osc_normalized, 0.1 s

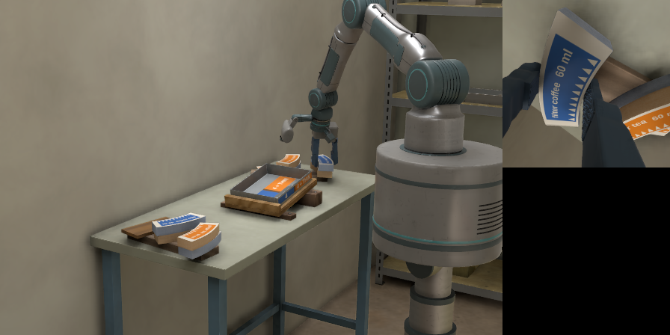R 673 -199 63, 23 -14 -96, 52 85 0, 53. Camera -1168 1606 704, 75 -61 -25, -63 -77 1

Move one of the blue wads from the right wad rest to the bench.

[-0.037, -0.031, 0.037, -0.005, 0.005, -0.045, 0.04]
